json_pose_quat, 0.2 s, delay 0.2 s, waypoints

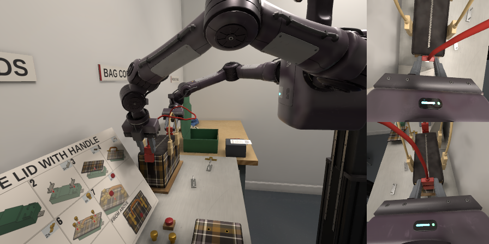R 604 -188 180, 0 80 -60, 100 1 1, 31. L 603 116 178, 1 -43 -90, -100 0 -1, 31. Base. Camera 344 735 410, 20 -96 -21, -98 -20 -3
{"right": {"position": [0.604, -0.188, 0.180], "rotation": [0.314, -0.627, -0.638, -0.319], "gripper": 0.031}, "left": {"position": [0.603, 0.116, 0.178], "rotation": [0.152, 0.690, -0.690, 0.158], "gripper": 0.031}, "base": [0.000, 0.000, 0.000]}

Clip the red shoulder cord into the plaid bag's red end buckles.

{"right": {"position": [0.603, -0.186, 0.162], "rotation": [0.313, -0.630, -0.638, -0.313], "gripper": 0.000}, "left": {"position": [0.601, 0.116, 0.162], "rotation": [0.152, 0.691, -0.690, 0.152], "gripper": 0.022}, "base": [-0.001, 0.000, 0.000]}
